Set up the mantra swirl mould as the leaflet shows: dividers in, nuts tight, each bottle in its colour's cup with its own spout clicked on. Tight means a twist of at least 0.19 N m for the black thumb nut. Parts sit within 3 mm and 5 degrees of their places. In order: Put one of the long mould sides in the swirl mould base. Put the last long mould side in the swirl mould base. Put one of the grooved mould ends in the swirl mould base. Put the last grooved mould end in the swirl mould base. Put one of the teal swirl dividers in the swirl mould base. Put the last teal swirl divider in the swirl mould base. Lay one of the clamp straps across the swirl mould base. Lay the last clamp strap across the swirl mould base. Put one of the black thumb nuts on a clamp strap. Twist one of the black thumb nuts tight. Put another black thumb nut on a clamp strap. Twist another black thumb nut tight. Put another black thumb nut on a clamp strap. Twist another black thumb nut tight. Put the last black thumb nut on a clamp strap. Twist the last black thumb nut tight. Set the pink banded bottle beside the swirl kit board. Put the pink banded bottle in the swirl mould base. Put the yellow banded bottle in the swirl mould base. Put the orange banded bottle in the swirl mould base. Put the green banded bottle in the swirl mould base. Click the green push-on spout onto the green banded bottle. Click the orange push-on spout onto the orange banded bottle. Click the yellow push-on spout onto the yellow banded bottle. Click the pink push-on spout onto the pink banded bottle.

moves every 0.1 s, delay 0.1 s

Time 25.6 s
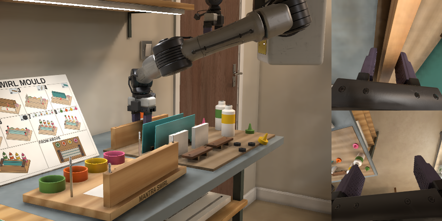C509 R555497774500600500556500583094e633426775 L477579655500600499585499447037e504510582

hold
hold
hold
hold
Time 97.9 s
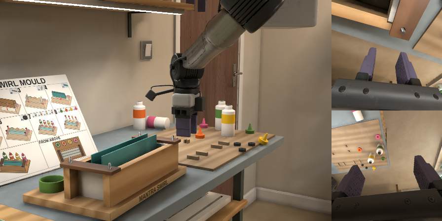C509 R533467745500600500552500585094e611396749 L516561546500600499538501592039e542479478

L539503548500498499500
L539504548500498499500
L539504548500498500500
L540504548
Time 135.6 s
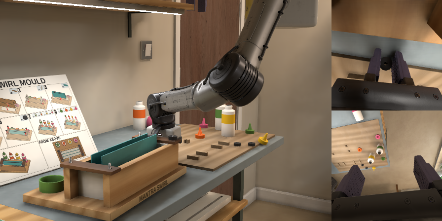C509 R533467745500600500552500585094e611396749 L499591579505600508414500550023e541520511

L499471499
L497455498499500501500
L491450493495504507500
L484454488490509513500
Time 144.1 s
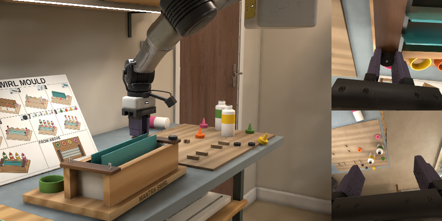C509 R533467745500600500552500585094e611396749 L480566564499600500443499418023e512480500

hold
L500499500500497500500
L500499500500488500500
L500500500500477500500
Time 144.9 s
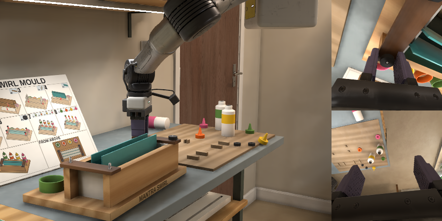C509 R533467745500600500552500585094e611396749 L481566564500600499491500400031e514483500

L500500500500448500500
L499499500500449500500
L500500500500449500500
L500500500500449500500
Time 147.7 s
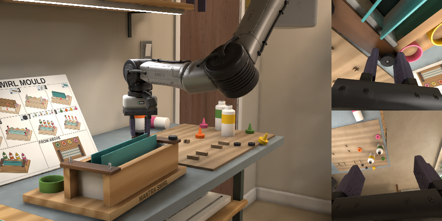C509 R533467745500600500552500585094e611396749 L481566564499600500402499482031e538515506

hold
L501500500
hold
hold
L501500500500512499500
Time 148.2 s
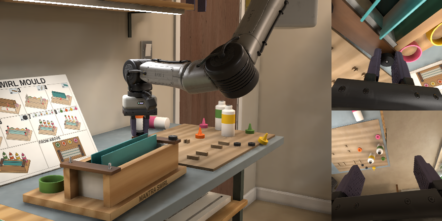C509 R533467745500600500552500585094e611396749 L480566564499600500402499482023e538515506

L501500500500524499500e493490495
L501500500500536500500
L501500500500546500500
L501500500500551500500
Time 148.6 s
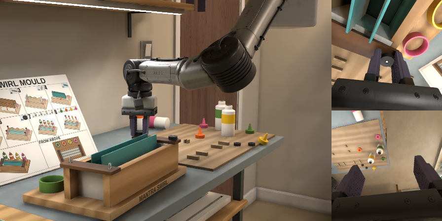C509 R533467745500600500552500585094e611396749 L481566564499600500403499524023e536511504

L500500500500552500500
L500499500500551500500e488485494
L500499500500551500500
L500499500500551500500
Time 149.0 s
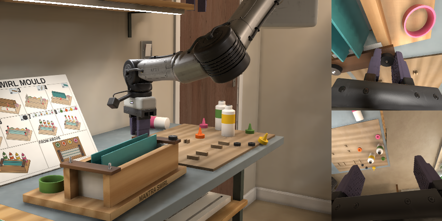C509 R533467745500600500552500585094e611396749 L481566564500600501449499586023e531505501

L500499501500551500500
L500499501500551500500
L500499501500551500500
L500499501500551500500e489487498
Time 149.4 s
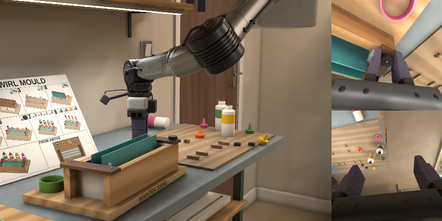C509 R533467745500600500552500585094e611396749 L481566564500600501524499597023e527501499

L500499501500551500500
L500499501500551500500
L500499502500551500500
L500499502500551500500
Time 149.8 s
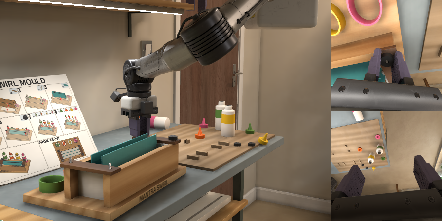C509 R533467745500600500552500585094e611396749 L481566564500600500585500553023e524495499

L500499502500551500500
L501499502500551500500e491487500
L501499502501552500500
L501499502501552500500
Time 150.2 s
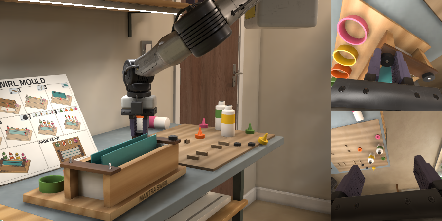C509 R533467745500600500552500585094e611396749 L480566564500600500598500478023e520491499

L501499502500551500500
L501499502500551500500
L501499502500552500500
L502499502500551499500
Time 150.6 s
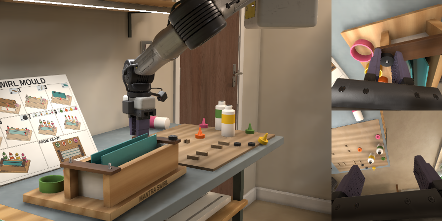C509 R533467745500600500552500585094e611396749 L480566564500600500554500416023e517487499

L502499501500551499500e491488502
L502499501500551499500
L502499501500550499500
L502499501500541500500
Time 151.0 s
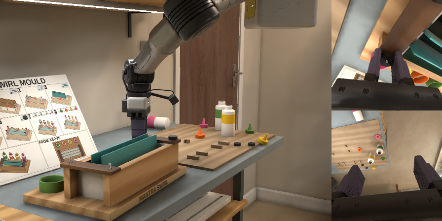C509 R533467745500600500552500585094e611396749 L480566564500600500479500402023e514482500

L502499501500529500510
L502499500500516499508
hold
hold
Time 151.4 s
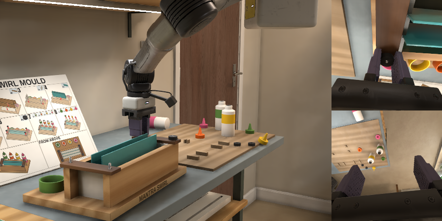C509 R533467745500600500552500585094e611396749 L480566564500600500445500417024e512480500

L500499500
hold
L500500500500498500500
L500500500500489500500
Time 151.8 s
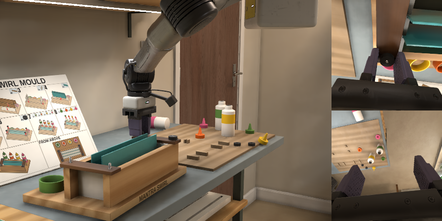C509 R533467745500600500552500585094e611396749 L481566564500600500445500416031e512480500

L500500500500477500500
L500500500500464500500
L500500500499454500500
L500500500499450500500e505507499
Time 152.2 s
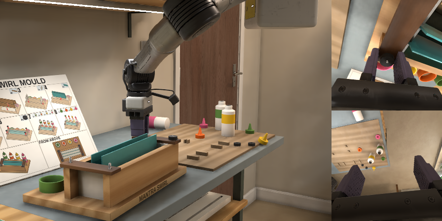C509 R533467745500600500552500585094e611396749 L481566564500600500484500401031e514482499

L500500500500449500500
L500500500500448501500
L500501500500449500500
L500500500500449500500
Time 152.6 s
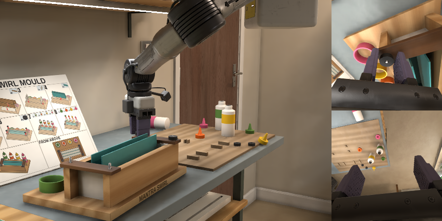C509 R533467745500600500552500585094e611396749 L481566564500600500559500419031e516486499

L500500500499449500500
L501500501500449500500e505508500
L500500501500449500500
L499500499500449500500
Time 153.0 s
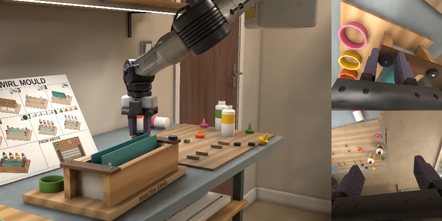C509 R533467745500600500552500585094e611396749 L481566564501600500599499483031e519490499

L500501500500449500500
L501500500500449500500
L500500501500448500500
L500500500500449500500
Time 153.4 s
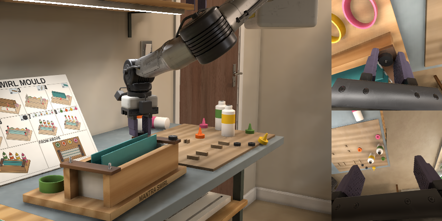C509 R533467745500600500552500585094e611396749 L481566564500600501582499558031e523495499

L500500500500449500500e506509502
L500500500499449500500
L499500500500449500500
L501501500500449500500
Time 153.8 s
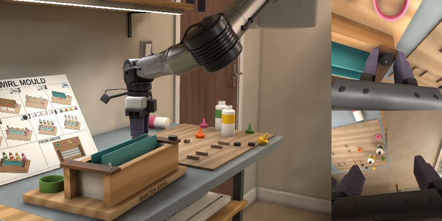C509 R533467745500600500552500585094e611396749 L481566564500600500518500598031e526499499

L500500500500448500500
L500500501500449500500e508510503
L500500500500449500500
L500500499499449500500
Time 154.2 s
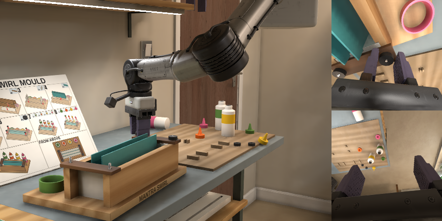C509 R533467745500600500552500585094e611396749 L481566564500600501443500582031e530505501

L500501500500449500500
L500500501500449501500
L500500500500450500500e509512506
L500500500500459500500
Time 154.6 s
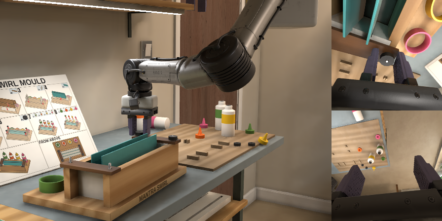C509 R533467745500600500552500585094e611396749 L481566564499600500402499518031e535511503

L500500500500471500483
L501500500499483500500
L500500500499493500500
hold
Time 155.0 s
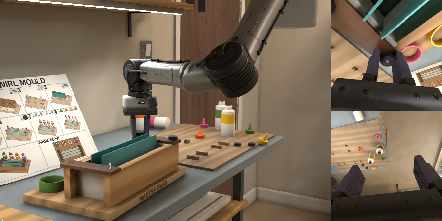C509 R533467745500600500552500585094e611396749 L481566564499600499402499480024e537514505

hold
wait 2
L501500500501511500500
L501500500501524500500
L501500500500537500500
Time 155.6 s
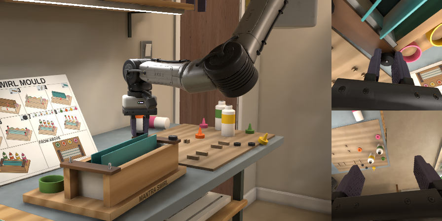C509 R533467745500600500552500585094e611396749 L481566564499600500401499486023e537514505

L501500501500547500500e489485492
L501500500500551500500
L500500500500552500500
L500500500500552500500
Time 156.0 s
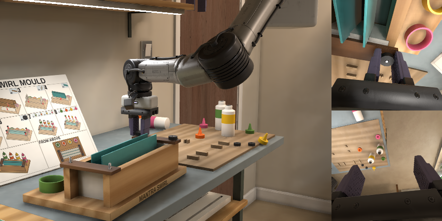C509 R533467745500600500552500585094e611396749 L481566564499600500409499540023e533508502

L500500501500551500500
L500500501500551500500e489486496
L500500501500551500500
L500500501500551500500
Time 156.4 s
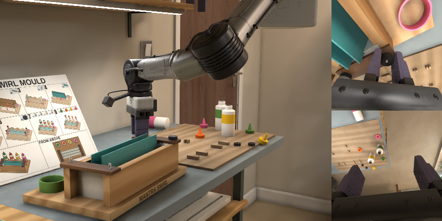C509 R533467745500600500552500585094e611396749 L481566564500600500473499596023e529503500

L500500501500552500500
L500500501500552500500
L500500501500551500500
L500500501500551500500e490488499
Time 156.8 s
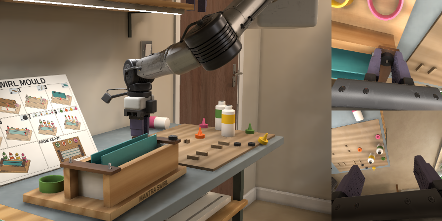C509 R533467745500600500552500585094e611396749 L481566564500600500549500587023e525498499

L500500501500552500500
L500500502500552500500
L501500502500551500500
L501500502500551500500
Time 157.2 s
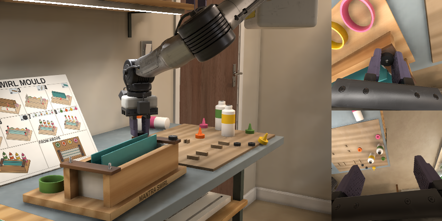C509 R533467745500600500552500585094e611396749 L481566564500600500596500527023e522493498

L501500502500551500500
L501500502500552500500e491488501
L501500502500552500500
L501500502500552500500
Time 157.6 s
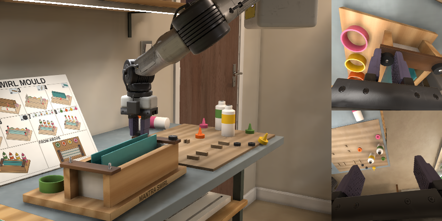C509 R533467745500600500552500585094e611396749 L480566564500600500587500451023e518489499

L501500501500552500500
L501500501500552500500
L501500501500551499500
L501500501500551499500
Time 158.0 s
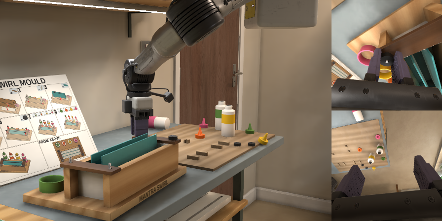C509 R533467745500600500552500585094e611396749 L480566564500600500536500407023e515484499

L501499501500550500500e491488503
L501499501500541500500
L501499501500529500510
L501499501500516500508
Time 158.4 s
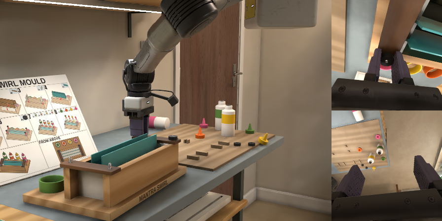C509 R533467745500600500552500585094e611396749 L480566564499600500457499410023e512480500

hold
hold
L499500499500498500500
L500500499500489500500
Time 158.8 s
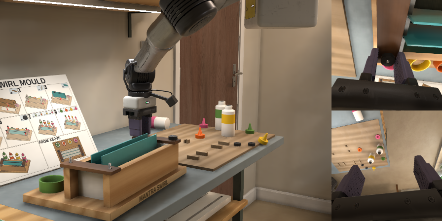C509 R533467745500600500552500585094e611396749 L481566564500600500445500417031e512479500

L500500500500477500500
L500500500500464500500
L500500500500454500500
L500501500500449500500
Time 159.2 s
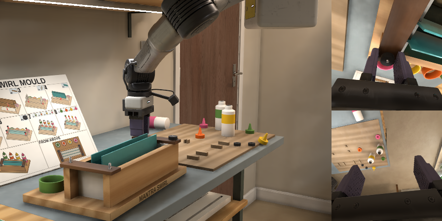C509 R533467745500600500552500585094e611396749 L481566564500600500475500403031e513481500

L500501500500448500500
L500500500500449500500e505507499
L500500500500449500500
L500500500500449500500
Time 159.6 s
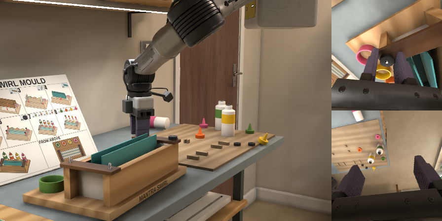C509 R533467745500600500552500585094e611396749 L481566564500600500550500413031e516486499

L501500500500449500500
L500500500500449500500
L500500500500449500500
L500500500500449500500
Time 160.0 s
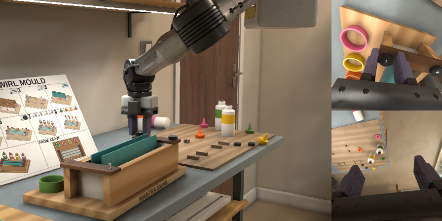C509 R533467745500600500552500585094e611396749 L481566564500600500596500474031e520490498

L500500501500449500500e505508501
L500500501500449499500
L500500500500449500500
L500501499500449500500
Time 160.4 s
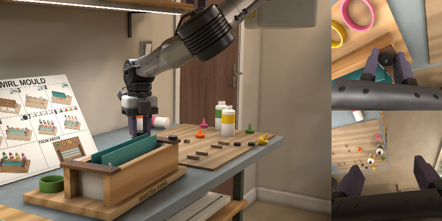C509 R533467745500600500552500585094e611396749 L481566564500600500592500540031e522494499

L500500500500448500500
L500500500500449500500
L500500500500449500500e507509502
L500500500500449500500
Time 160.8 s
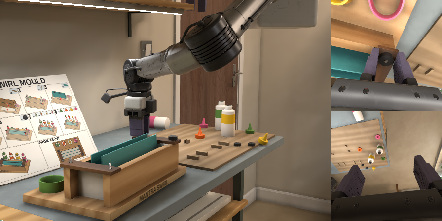C509 R533467745500600500552500585094e611396749 L481566564500600501528499596031e527499499

L499500500500449500500
L501501500500449500500
L500500501500451500500
L500500500499460500500
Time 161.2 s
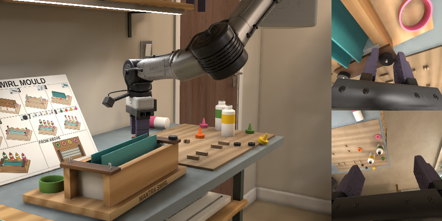C509 R533467745500600500552500585094e611396749 L481566564500600501452499588031e530504501

L500500500500470500483e503505502
L500500500500483500500
L499499500500493500500
hold
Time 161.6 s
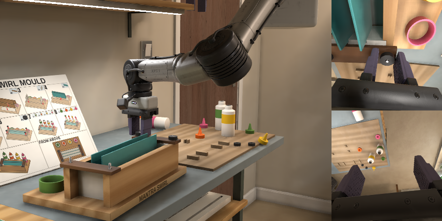C509 R533467745500600500552500585094e611396749 L481566564500600500417500556031e532507502

hold
hold
hold
hold
L500501500500511500500
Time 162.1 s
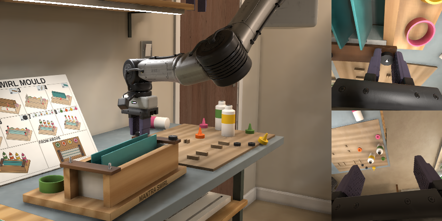C509 R533467745500600500552500585094e611396749 L481566564500600500417500555023e532507502

L500501500500524500500
L500501500500536500500
L500501500500544500500
L500501500500548500500
